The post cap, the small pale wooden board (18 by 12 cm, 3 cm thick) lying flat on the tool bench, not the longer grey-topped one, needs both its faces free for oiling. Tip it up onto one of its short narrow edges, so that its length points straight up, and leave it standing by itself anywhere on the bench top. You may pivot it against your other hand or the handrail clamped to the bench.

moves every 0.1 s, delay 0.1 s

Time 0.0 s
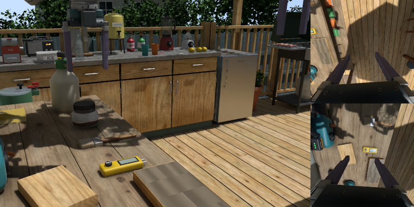C517 R456538443500600500590500544080e412486477 L596516469500600500590500544080e587457524

hold
R499508495500498501500 L490504499498500504500
R497519486500496504500 L473510497495500511500
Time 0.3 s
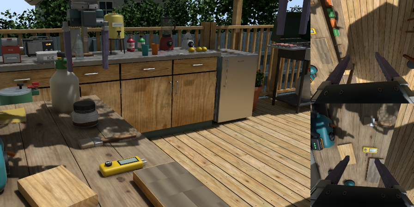C517 R456538443500600500590500544080e412486477 L596516469500600500590500544080e587457524

R494528480499495504500 L461514496493500516500
R493529477497494503500 L458514495492500518500
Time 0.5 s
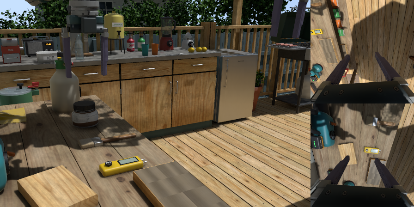C517 R455543440497600500588503547080e414486476 L589519468491599496589510544080e587459525

R490529477496493501500 L456515495492500518500
R487528478495493498500 L457514495492500518500
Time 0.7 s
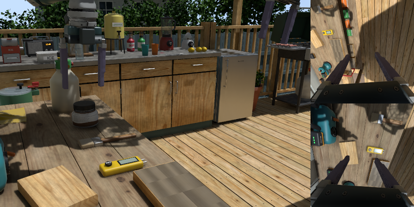C517 R454549435495600498586505551080e415486474 L580522467478597490587524543080e586461528

R482525478494494496500 L457514495492500518500
R479523479494494494500 L457513495492500518500
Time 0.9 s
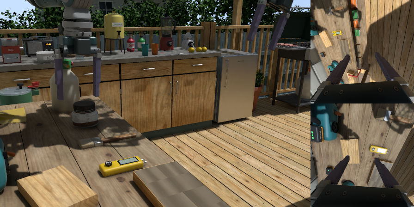C517 R451555431497600495583505555080e416486474 L572525466467593485583536542080e585464530

R475519480493494493500 L457513495492500518500
R472515483493494492500 L458513495491500518500
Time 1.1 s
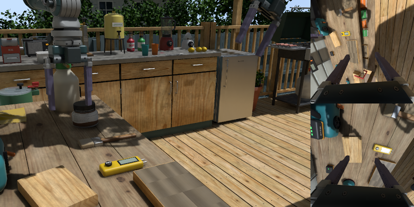C517 R446559427502600491581504558080e414485475 L563527465455587480578549539080e584468532

R472510486493495492500 L459513495492500518500
R473506489494495492500 L458512495492500518500
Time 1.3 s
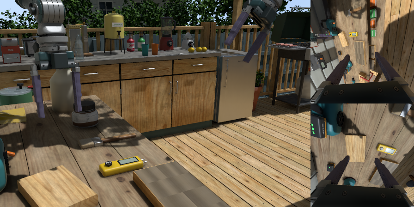C517 R441562423508599486579502561080e410484476 L554530464445580475571561536080e582471533

R477503492495496493500 L462511496492500516500
R480502493496497494500 L466510497493500514500
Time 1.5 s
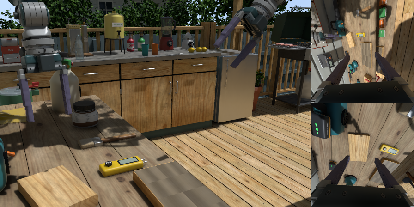C517 R435563421514598483577501564080e407482477 L546532463435571472563571532080e579476534

R487501495497498496500 L477507497495500509500
R494500498 L489503498498500505500
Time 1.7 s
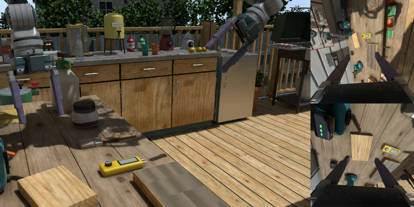C517 R432563420518596481576499565080e405480478 L540534463429563469556577529080e576479535

hold
L501500501500500500500
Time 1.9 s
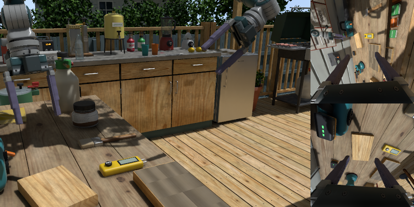C517 R431563420519596480575499566080e404479478 L538535463427561468554579528080e575481534

hold
hold
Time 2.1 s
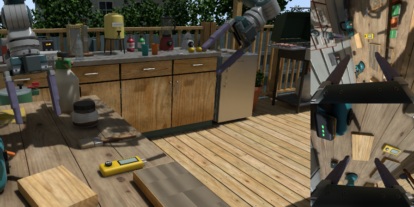C517 R431563420519596480575499566080e404479478 L538535463428561468554579528080e575481534

R500501500
R500504500e500504501 L500504500e502502499
R500511500e500511501 L500511500e502508499
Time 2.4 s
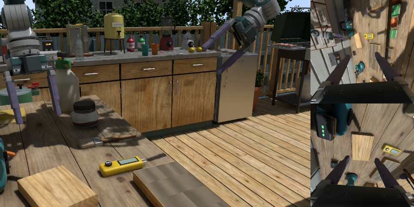C517 R431563420519596480575499566080e404479478 L538535463428561468554579528080e575481535

R500518500e500518501 L500518500e501516499
R500524500e501523500 L500524500e499522499
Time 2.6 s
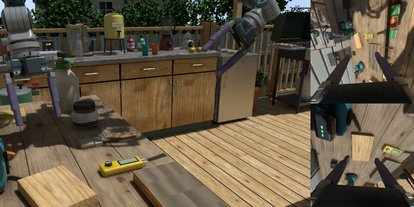C517 R431565420519596480575499566080e404481478 L538537463428561468554579528080e575482534

R500527500e502525500 L500527500e498524498
R500526500e501524500 L499526500e499524499
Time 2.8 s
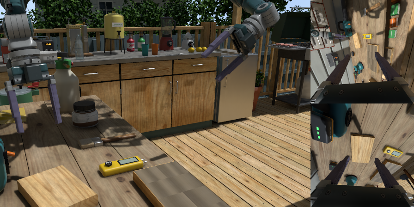C517 R431570420519596480575499566080e404486478 L538542463428561468554579528080e575486534

R500524500e500523500 L500524500e499523499
R500522500e500522500 L500522500e500522500
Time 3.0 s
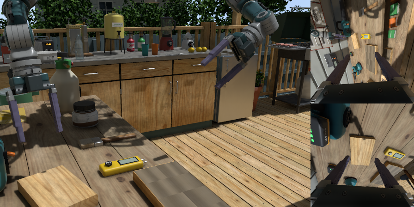C517 R431576420519596480575499566080e405491478 L538547463428561468554579528080e575491534

R500522500e500522500 L500522500e500522500
R500521500e499522500 L500522500e500522500
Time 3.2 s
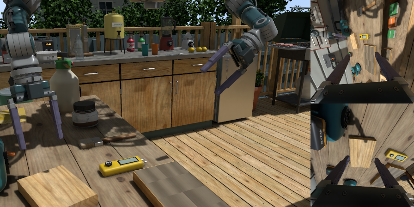C517 R431580420519596480575499566080e405495478 L538552463428561468554579528080e575496534

R500522500e500523500 L501523500e500523500
R500523500e500523501 L500522500e500523500
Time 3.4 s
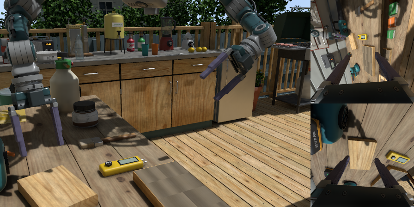C517 R431585420519596480575499566080e405500478 L538556463428561468554579528080e575500534

R500522500e500522500 L500521500e500522500
R500521500e499521500 L500521500e500521500
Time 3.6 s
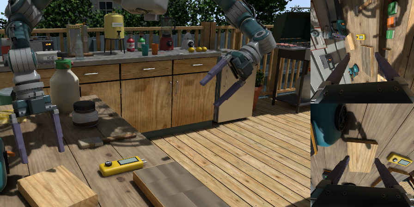C517 R431589420519596480575499566080e405505478 L538561463428561468554579528080e575505534

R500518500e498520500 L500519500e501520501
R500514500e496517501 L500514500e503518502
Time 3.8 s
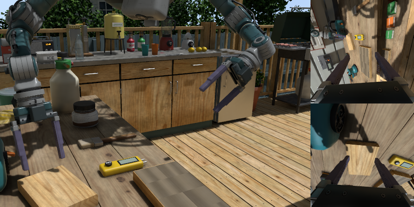C517 R431594420519596480575499566080e405509478 L538565463428561468554579528080e575509534

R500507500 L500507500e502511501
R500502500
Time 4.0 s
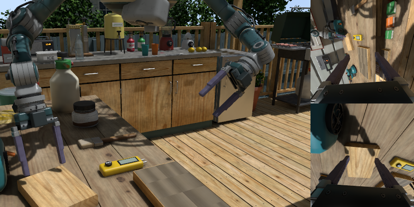C517 R431597420519596480575499566080e404513478 L538568463428561468554579528080e575513534

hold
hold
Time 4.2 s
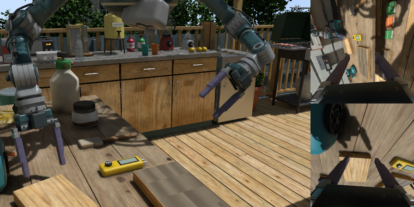C517 R431597420519596480575499566080e404513479 L538569463428561468554579528080e576514534

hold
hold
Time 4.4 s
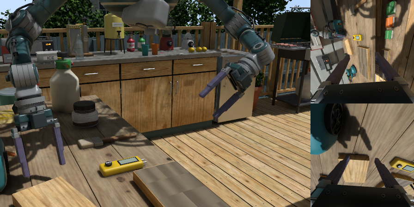C517 R431597420519596480575499566080e404513479 L538569463428561468554579528080e575514534

R501500497500501500500
R505501481500504500500
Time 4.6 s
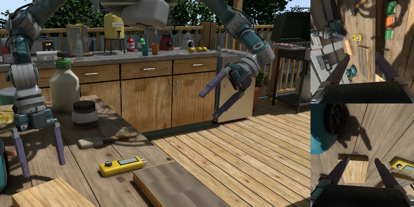C517 R431597420519596480575499566080e404513479 L538569463428561468554579528080e575514534

R509501464500507500500
R510503460499507500500
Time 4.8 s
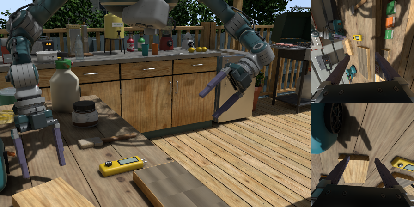C517 R431597417518596480577499564080e406514477 L538569463428561468554579528080e575514534

R508505467499506500500
R504504482
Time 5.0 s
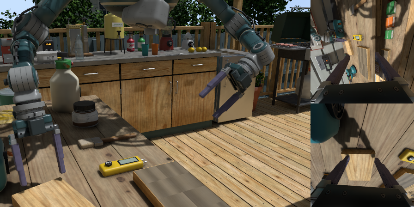C517 R433598409517596478580499560080e412516471 L538569463428561468554579528080e575514534

hold
hold
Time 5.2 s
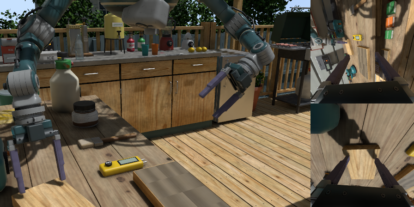C517 R435599404517596477582499558080e417516467 L538569463428561468554579528080e575514534

hold
hold
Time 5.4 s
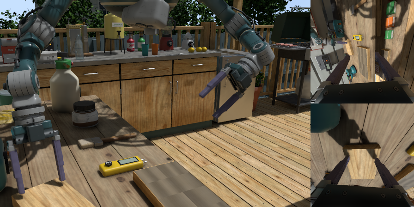C517 R434599404517596477582499558080e417516467 L538569463428561468554579528080e575514534

R500502499
R500504498
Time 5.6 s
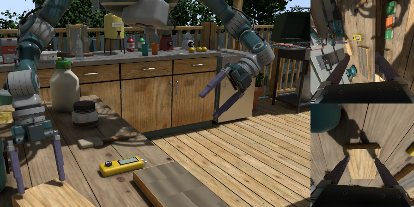C517 R434599404517596477582500558080e417516467 L538569463428561468554579528080e575514534

R501505498
R501505498
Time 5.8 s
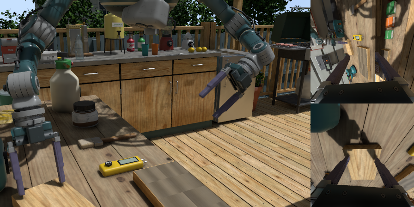C517 R435600404517596477582500558080e418517466 L538569463428561468554579528080e575514534

R501505499
R500504499
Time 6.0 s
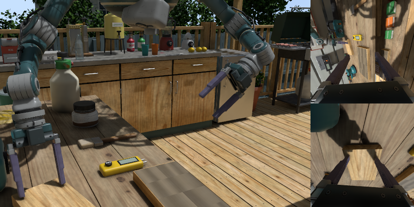C517 R435601403517596477582500558080e419517466 L538569463428561468554579528080e575514534

R500500500
hold
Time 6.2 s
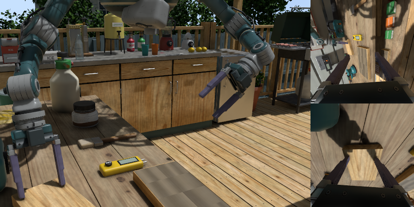C517 R435601403516596477582500558080e420517465 L538569463428561468554579528080e575514534

hold
hold
hold
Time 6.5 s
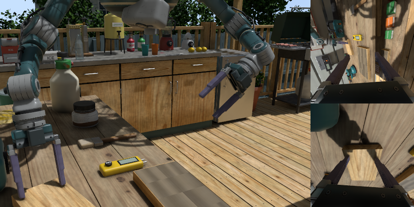C517 R435601403517596477582500558080e419517466 L538569463428561468554579528080e575514534

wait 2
R500502501
R499504502501501500500
R500504510501503500500
R501505520501505500500
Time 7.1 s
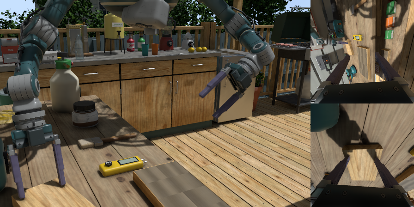C517 R435601403516596477582500557079e420517465 L538569463428561468554579528080e575514534

R502505532501509500500
R503505538501513500500
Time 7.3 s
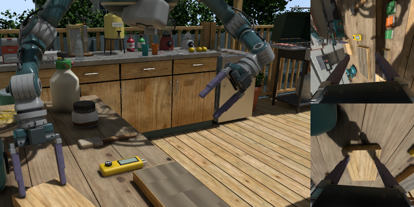C517 R435601406515596476584500555080e417518469 L538569463428561468554579528080e575514534

R503505541501516500500
R504505540501518500500
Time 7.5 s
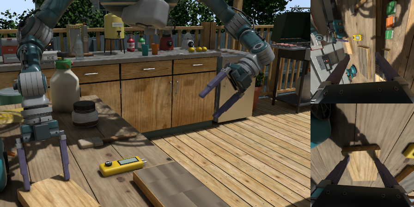C517 R435601412514596475588500547080e412518475 L538569463428561468554579528080e575514534

R504505538502519500500
R503505534502519500500
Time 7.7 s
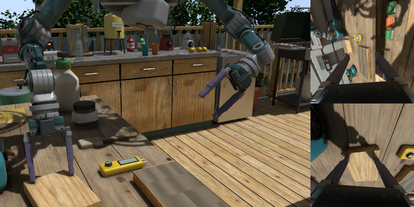C517 R436601420511596473593500536080e409519481 L538569463428561468554579528080e575514534

R503505531502519500500
R503505529501518499500
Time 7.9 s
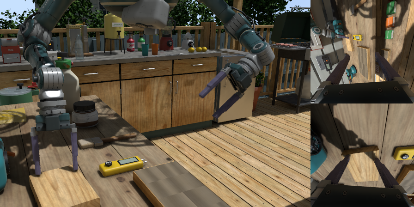C517 R437601426507596472597500524080e408520487 L538569463428561468554579528080e575514534

R503505527501519499500
R503505525502519499500
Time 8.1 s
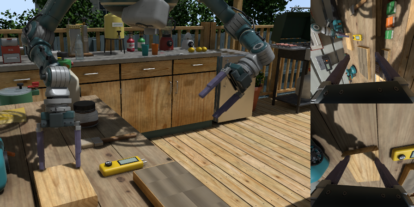C517 R437601431503596471599500511080e409522492 L538569463428561468554579528080e575514534

R503505522502519499500
R503504521502519500500
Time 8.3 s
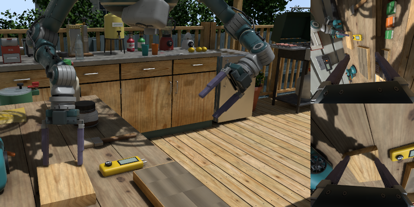C517 R438601435500596471600499498080e411523497 L538569463428561468554579528080e575514534

R504504520501518501500
R504504518501516501500
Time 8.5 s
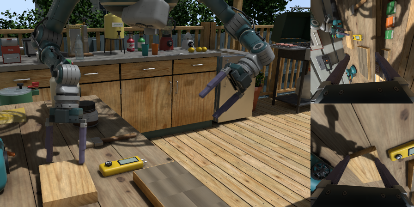C517 R438601439497596471599498485080e413525501 L538569463428561468554579528080e575514534

R503504513502510501500
hold
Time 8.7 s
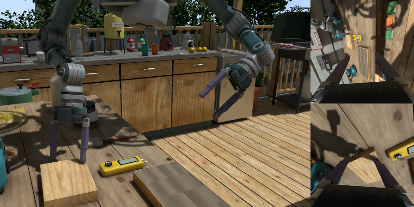C517 R439601441494596471596498474080e416526504 L538569463428561468554579528080e575514534

hold
hold
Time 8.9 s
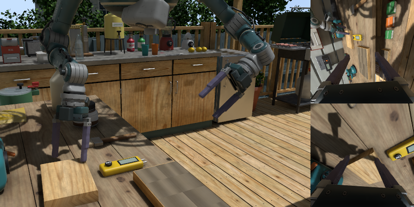C517 R439601442493596472595499470080e417526505 L538569463428561468554579528080e575514534

R500498501501495501500
R500493499502490502500
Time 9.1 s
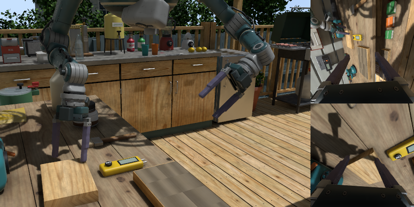C517 R439601442493596472595499470080e417526505 L538569463428561468554579528080e575514534

R499492497501486503500
R499494497501483504500
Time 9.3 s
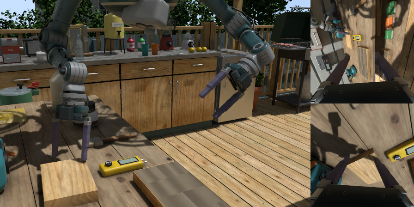C517 R439600443493596473597500476080e415526504 L538569463428561468554579528080e575514534

R499497498501481504500
R499497497501481503500
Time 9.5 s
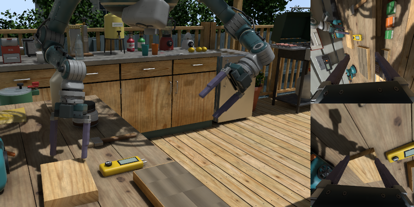C517 R439599442494596473599503487080e413525502 L538569463428561468554579528080e575514534

R499497497501481503500
R498498498501482503500
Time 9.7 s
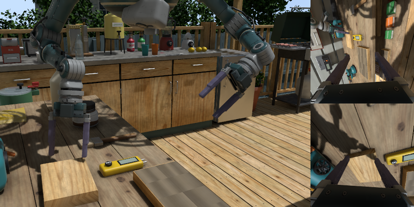C517 R439598441496596473600505501080e410523500 L538569463428561468554579528080e575514534

R498499498500482503500
R498499497500481503500
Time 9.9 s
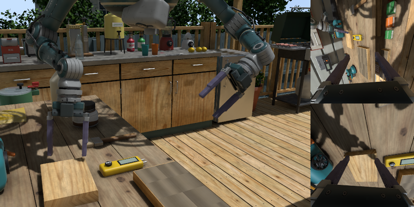C517 R439598441497596473599507514080e408522498 L538569463428561468554579528080e575514534

R498499498501481504500
R498498497501482504500
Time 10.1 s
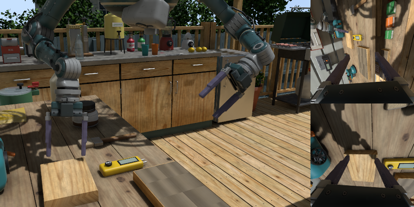C517 R438597440498596472596509527080e406520497 L538569463428561468554579528080e575514534

R498498497501481503500
R498499497501481503500
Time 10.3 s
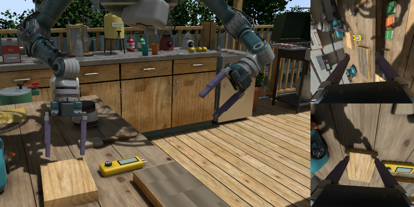C517 R438597440499596473591512539080e404518494 L538569463428561468554579528080e575514534

R498500497501482503500
R498500497500482503500
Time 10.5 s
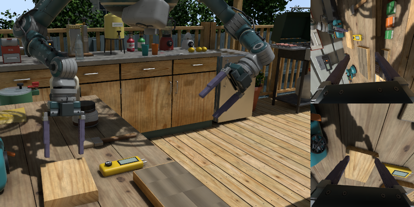C517 R437597439501596474585513551080e402516492 L538569463428561468554579528080e575514534

R498501498500481503500
R498503499501482503500
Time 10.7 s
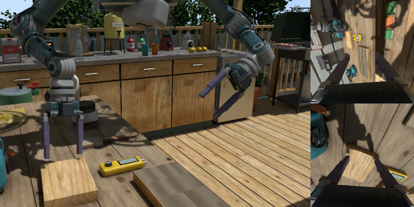C517 R437597439502597474577515562080e401514490 L538569463428561468554579528080e575514534

R499505499501483503500
R500507499501485503500
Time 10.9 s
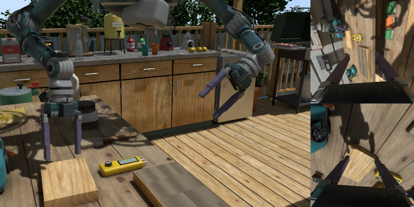C517 R436597438503597475568516571080e400513488 L538569463428561468554579528080e575514534

R500511500500491502500
R500513500
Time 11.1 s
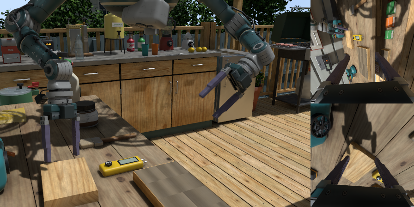C517 R436599438504597476560517578080e400512486 L538569463428561468554579528080e575514534

R500510501
R500504499500500500500
